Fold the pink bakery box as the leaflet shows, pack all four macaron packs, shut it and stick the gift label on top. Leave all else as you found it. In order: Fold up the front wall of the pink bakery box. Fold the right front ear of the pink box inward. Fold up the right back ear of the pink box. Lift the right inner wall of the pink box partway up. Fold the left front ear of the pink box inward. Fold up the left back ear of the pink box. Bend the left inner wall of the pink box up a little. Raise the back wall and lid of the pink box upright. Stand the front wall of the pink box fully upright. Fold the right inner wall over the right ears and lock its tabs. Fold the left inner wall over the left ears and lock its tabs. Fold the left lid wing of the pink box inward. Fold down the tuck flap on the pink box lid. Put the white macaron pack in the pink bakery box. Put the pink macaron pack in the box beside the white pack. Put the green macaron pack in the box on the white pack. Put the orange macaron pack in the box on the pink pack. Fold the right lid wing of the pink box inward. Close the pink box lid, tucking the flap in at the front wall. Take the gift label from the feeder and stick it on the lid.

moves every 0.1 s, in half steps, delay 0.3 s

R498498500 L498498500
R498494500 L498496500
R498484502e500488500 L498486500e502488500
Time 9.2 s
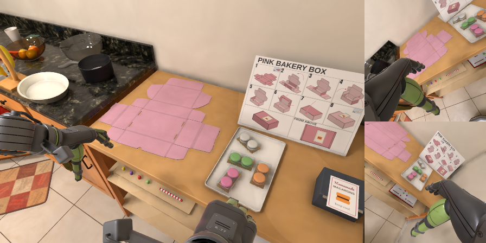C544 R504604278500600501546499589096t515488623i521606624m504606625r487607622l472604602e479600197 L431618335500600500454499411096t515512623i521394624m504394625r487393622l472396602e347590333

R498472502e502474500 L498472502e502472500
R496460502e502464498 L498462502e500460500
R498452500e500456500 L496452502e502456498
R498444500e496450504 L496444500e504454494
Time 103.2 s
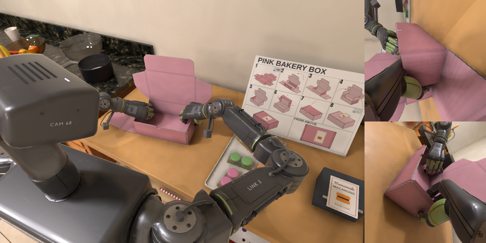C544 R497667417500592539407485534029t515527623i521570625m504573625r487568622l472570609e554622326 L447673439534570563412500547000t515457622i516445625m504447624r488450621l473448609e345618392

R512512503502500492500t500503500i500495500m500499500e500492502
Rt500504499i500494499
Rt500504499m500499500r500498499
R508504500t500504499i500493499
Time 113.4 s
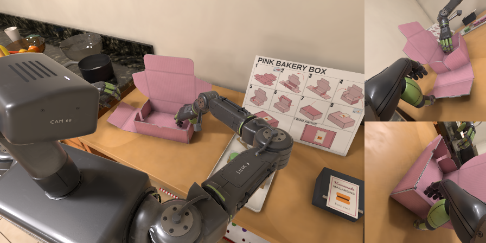C544 R495672419514595527406505534070t515504625i521589626m504589625r487590622l473592608e548614335 L406657449557582505418558494055t515488625i521418626m503419625r487417622l473416609e331617380

R500522496
Ri501501500
L502500500498500500500
L502498500
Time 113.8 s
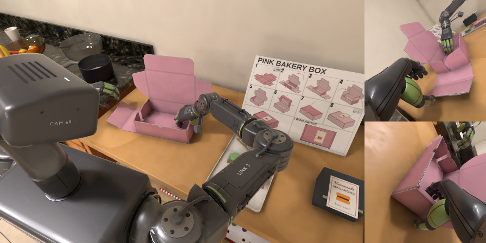C544 R495673418513595527406503534069t515504625i520589625m504589625r487590622l473592608e548616335 L406657449558582505419558494055t515488625i521418626m503419625r487417622l473416609e332619380

Rt500501499i502502500
L502508500
L504532500500498500500
Ri503502500 L506550500e508530500
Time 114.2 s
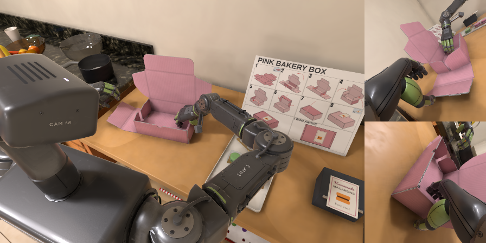C544 R495673418512595528406502534069t515504624i520588625m504589625r487590622l473592608e548616335 L406657449558581504419558494055t515488625i521418626m503419625r487417622l473416609e332619381

L506554500e510536499
Rt499500501 L520544495500498500500e510534501
Ri503503501 L547522486e506528496
L561494479500502502500e506520498
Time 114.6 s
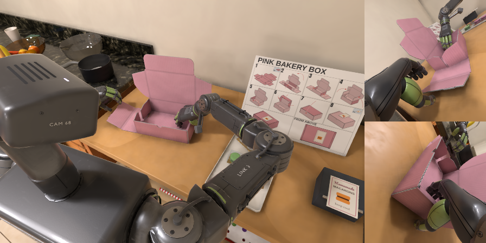C544 R495673418512595528406502534069t515505624i520588625m504589625r487590622l473592608e548616335 L406665449558581505419558493055t515488625i521418626m503419625r487417622l473416609e333622381

L549462482502506504500e504508500
Rt500501500 L537440488502508504500e504494506
L539428486500508506500e505482512
L549426482500510506500
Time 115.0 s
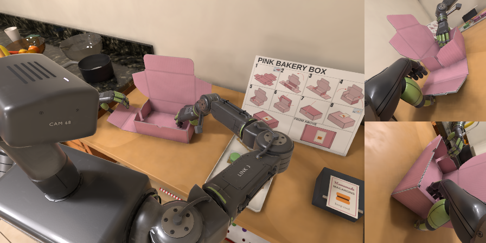C544 R495673418512595528406502534070t514504624i521589626m504589625r487590622l473592608e549616334 L416666446557582504418557494055t515489625i521418626m503419625r487417622l473416609e335628381

Ri503503500 L557428479500510506500
Rt501500500i503504500 L567434477500510506500t501498499
L577440474500512506500t501497499
L588452468500512506500t501496499
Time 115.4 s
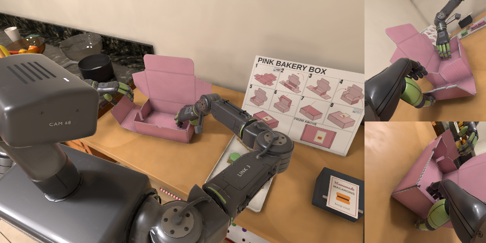C544 R495673418512595528406501534069t514504624i521588626m504589625r487590622l473592608e549616334 L426652442553585501415553500057t514491625i521418626m503419625r487417622l473416609e337625384

L592470467500512506500t501496500e548488536
L590486469500510504500t501496500e546490532
L580500472
L553506481t501497500
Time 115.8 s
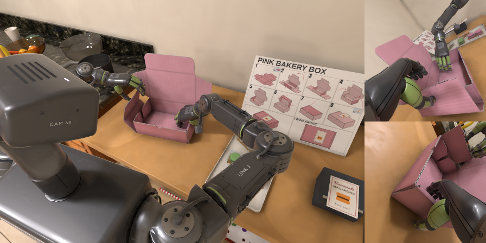C544 R495673418512595528406501534070t515504624i521589625m504589625r487590622l473592608e549616334 L443642436548587496413549507056t515489624i521418626m503419625r487417622l473416609e346622392

Rt500501500 L516502493
Ri502504500 L472496507t500494501i500505500m501505500r500505500l500506500
L427494520500496498500
L400494531500494496500i500505500m500505500r500505500l500506500
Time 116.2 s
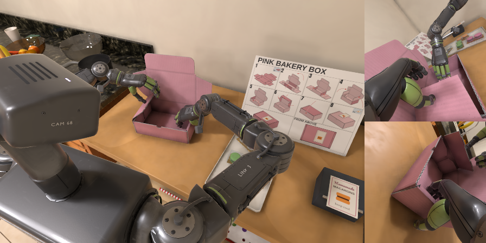C544 R495673418512595528406501534070t515504624i521589625m504589625r487590622l473592608e549616334 L455642432548588495413548509053t515487624i521418626m503419625r487417622l473416609e352622395

Rt499500500 L392496535500492496500t500496500i500506500m500505500r500506500l500504500
L392500535500490496500t500495499i500503500m500501500r500506500l500505500e452492466
L390500536500492498500t500491498i500505499m500503499r500503500l500502500e459486470
L390504536500494502500t500490498i500505499m500503499e469490474
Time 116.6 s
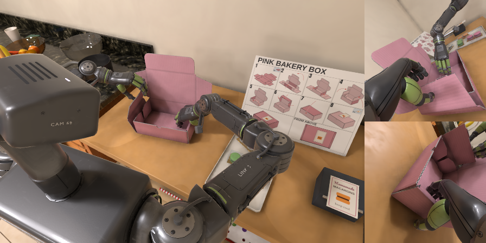C544 R495673418512595528406502534069t515505624i521589625m504589625r487590622l473592608e549616334 L439641437549587497413549507043t515482625i521424626m504424625r487423622l473423609e345622391

L390514536498494504500t501492498i500505499m500504499e481494485
Ri503504500 L404536531498498500500t500505501i500498500m500500501e489502487
L431566521500502494500m500499501
L466582508501506490500
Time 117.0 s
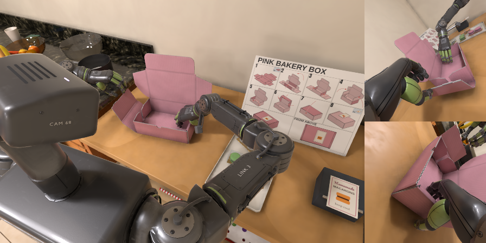C544 R495673418512595528406501534069t515504624i521589625m504589625r487590622l473592608e549616334 L416642445550587500413550501028t515472623i521430625m504428625r487427622l473426609e336620385

L494568500500508492500
L506542496500506494500
Rt501500501i503505500 L506518496t500501500
hold
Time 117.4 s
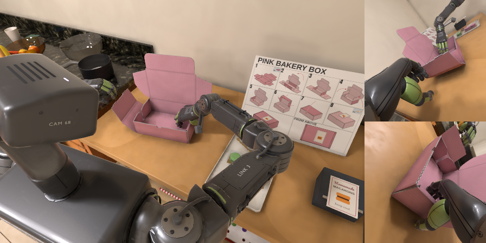C544 R495673418512595528406502534069t515504624i521589625m504589625r487590622l473592608e549616334 L404657449555583498417555504035t515478624i521428625m504428625r487427622l473425609e337625384

hold
Rt500498500i502502500r500498500l500498501
Rt500503500i500498501m500499500r500494500l500494501
Rt500506500i500496501m500498500
Ri500496500 L502496500
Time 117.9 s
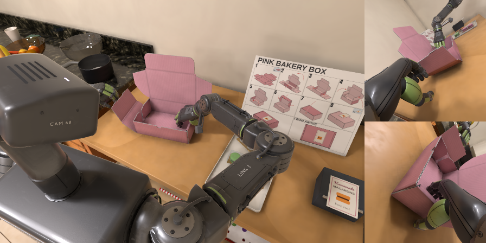C544 R495673418512595528406501534070t515504625i521589625m504589625r487590622l473592608e549616334 L404660449556583497418556505036t515479624i521428625m504428625r487427622l473425609e338627384

hold
hold
L500498498
Rt500501500
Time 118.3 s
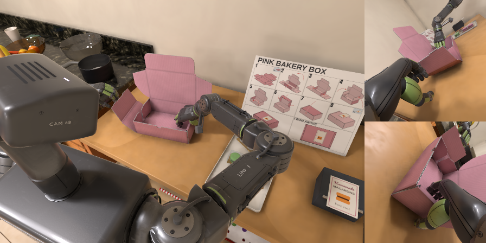C544 R495673418511595528406501533065t515507625i520588625m504587625r487584622l473586609e549617334 L404659449556583497417556504036t515479624i521428625m504428625r487427622l473425609e338627384

Rt500498500i501498501m500501500 L504498498t500506501i500495501m500495500r500495500l500494500
Rt500497500 L530500494498506496500t500510501i500491501m500490500r500491500l500493500
Rt500497500i501499501 L563504485498512494500t500508500i500492500l500494500
Rm500501500 L579504482500516492500m500495500l500495500e537532518
Rt501499500 L579500480501518490500e541532518
Rt501500500 L575492476503516486500t500501500e535528514
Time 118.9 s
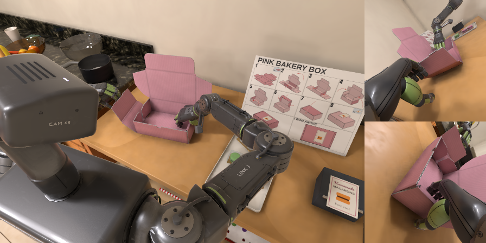C544 R495673418511595528406501533068t514505625i520588625m504588625r487584622l473586609e548617335 L409660448558582495419558506050t515485625i521421626m504421626r487420622l473420609e339628385

Rt501502500i501499500 L572484472507514484500e528528507
Rt500503500i501498500m500499500 L570482469511504487500e510530495
L566482471513492489500
Rt500501500i501499500 L555486477514486493500
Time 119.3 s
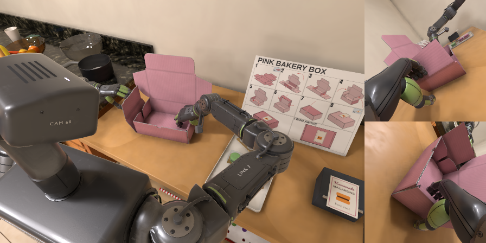C544 R495673418511595528406501533070t515503625i520588625m504588625r487584622l473586609e548616335 L427658442564576489427565518055t515488624i521419625m504418625r487418622l473415609e348635389

Rt500499500m500501500 L543496482516486497500i501498501
L539502484516486499500
Ri501500501 L537504484516488501500t500499500i501499500r500502500l500503500
Rt500499500 L527510487514492509500t500495500i500504500m500502500
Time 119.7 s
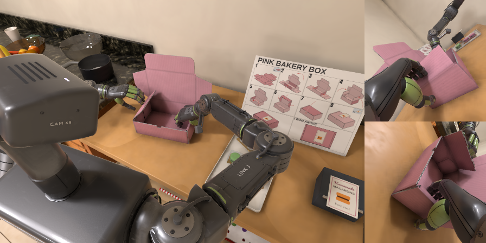C544 R495674418511595528406502533068t515505624i520588625m504588625r487584622l473586609e548617335 L438656438569573500429567519054t515488625i521420625m504418625r487418622l473415609e346638386

L514516493511496521500t501491499i500506499r500504500l500504500
L506518496511500527500t501489499i500507500m500503500
L504518498511500527500t500495500i500504500r500505500l500504500
L504518498511500527500t500496500i500506500m500504500r500506500l500506500
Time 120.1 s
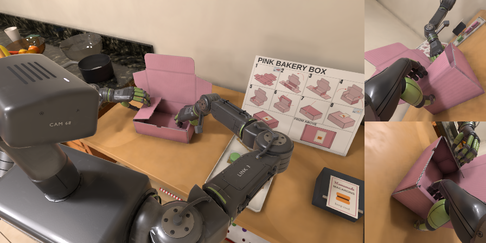C544 R495673418512595528406502533070t514503624i520588625m504589625r487584622l473586609e548616335 L444657436565575513425562521051t515486625i521420626m504419625r487420622l473418609e344639384

L504518498509502526500i500506499m500504499r500506500l500506500e503472514
L502518498509502526500t500496499i500506499m500504499r500505499l500505500
L502518498511500525500m500503500r500504500l500504500
L502518496511500525500t500497499i500504500m500503500r500503500
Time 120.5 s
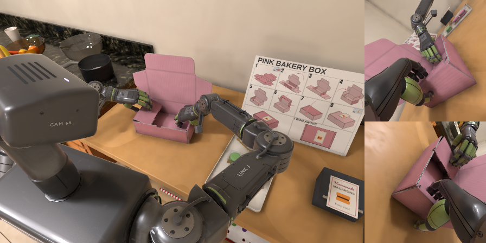C544 R495673418512595528406502533071t514503624i520588625m504589625r487584622l473586609e548616335 L445661436550585519414545525039t515478624i521425625m504423625r487426622l473424609e344635386

L502516498511502527500l500502500
L502516498511502527500t501497500i500504500m500502500r500502500l500502500
L502516498511502525500t500500501i500503500
L500516498511502525500t500500501r500502500l500502500
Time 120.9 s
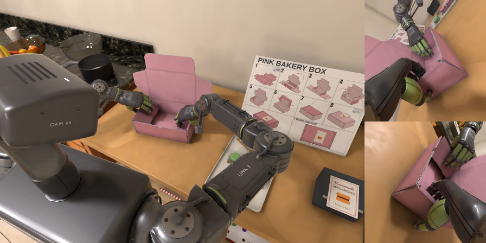C544 R495673418512595528406502533071t514503624i520588625m504589625r487584622l473586609e548616335 L444666435533591525408526529032t515475623i521428625m504427625r487431622l473429609e346630389

L500514500511502525500t500499500i500503500m500501500r500502500l500502500
L496512504509500516500t500497500i500504500m500502500
L492512508508500506500t500496499i500505499
L492510508504500500500t500496499i500506499r500502499
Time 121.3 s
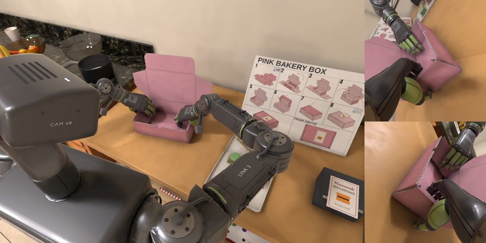C544 R495673418511595528406502533071t514503624i520589625m504589625r487584622l473586609e548616335 L444670435514593533405503532030t515474624i521429625m504428625r488433622l473431609e350627393

Rt501501500 Lt500496499i500506499m500501500
Lt500496499i500506499m500502499
Li500507499r500501500
Lt500495499i500508499m500503500l500502500
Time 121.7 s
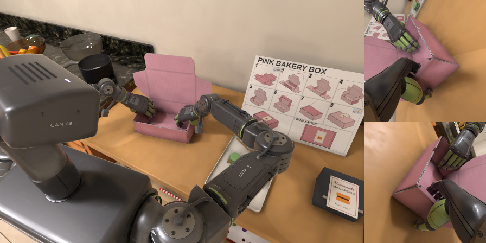C544 R495674418512595528406502534071t514503624i519589625m504589625r487584622l473586609e548616335 L444671436513592537405500532025t516470623i521429625m504430625r487434621l473432609e350627393

L494502504502500500500t501489497i500511498m500504499r500502500
Rt500499500 L494502504508500498500t501486496i500513497m500505499r500503499
L496498502514498495500t501485496i499514497m500506499r500503499l500502500
L496494502516498493500t501485495i499514497m500506499r500504499
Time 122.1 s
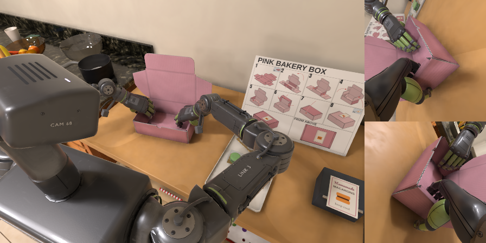C544 R495674418511595528406501533070t515503624i519589625m504589625r487584622l473586609e548616335 L444671436513592537405500532022t516468623i521431625m504431625r487435621l473433609e350627393

L498492502518500493500t502484494i499515496l500502500
L498492502518500493500t502482494i499517496m500507498l500503500
L498492500520500493500t503481493m500507498
L500492500520500493500t503479492i499517495m500507498r501503499l500502500
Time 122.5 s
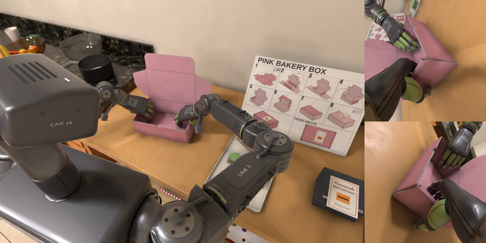C544 R495674418511595528406501533071t515502624i519589625m504589625r487584622l473586609e548616335 L443671437515588545405500532017t515465623i521433625m504434625r487436621l473435609e348627391

L500498500520500493500t503477491i499518494m500508498l500502500
L500508500522500493500t503476490i499519494
L500516498520500493500t503475489i499519494m501508497l500502500
L502524498516500495500t504473488i499518494r500502500l500502500
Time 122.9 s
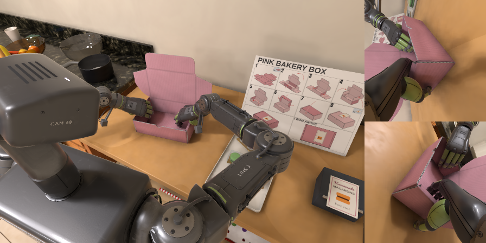C544 R495674418512595528406502534071t515502624i519589625m504589625r487584622l473586609e548616335 L443671438519579559405500532014t516465623i521435625m504436625r488438621l473438609e344628388

L502530500512500497500t504472487i500517494m500507497
Rt500501500 L500532498i500517494m500507498
L500528498t503471486r500502500e496504496
L500516498t504470486i499514494m500505498
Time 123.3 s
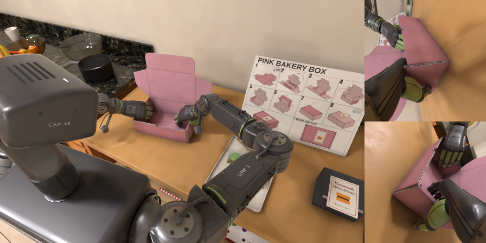C544 R495674418512595528406502534071t515502624i519589625m504589625r487584622l473586609e548616335 L443671438522571567405500531008t516464623i520441624m505440624r488440620l473440609e342630386

L502502498t504470485i498514494r500502500
L502490498i498514493r500502500
L504482498
L504480498i500515493r500503499
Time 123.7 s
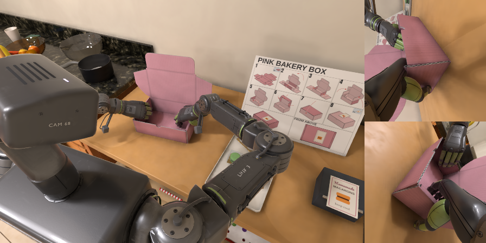C544 R495674418512595528406502534071t515503624i519589625m504589625r487584622l473586609e548616335 L443671438520572567405499530005t516463623i521443624m504443624r488442621l473441609e342629387

Rt500499500 L504482496
Lt502471485
L502488496i498514494r500503499
hold
